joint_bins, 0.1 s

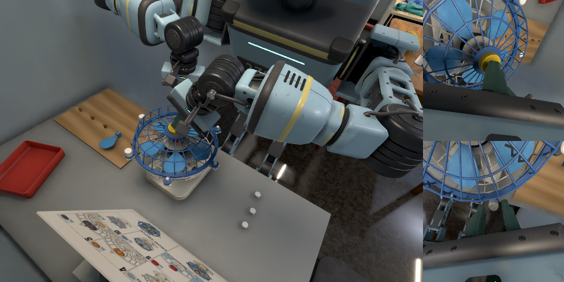R joints 133 47 -96 134 -80 87 -124, 361 -172 191, 0 0 -100, 50 -87 0, 29. L joints 125 13 -88 94 102 -62 80, 472 -106 230, 0 -52 -85, -1 -85 52, 0. Torso joints 381. Base. Camera 789 164 644, -59 -31 -75, -55 83 10

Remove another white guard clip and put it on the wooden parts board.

126 128 127 128 126 127 129 68 128 128 128 128 128 128 128 0 128 128 128 128
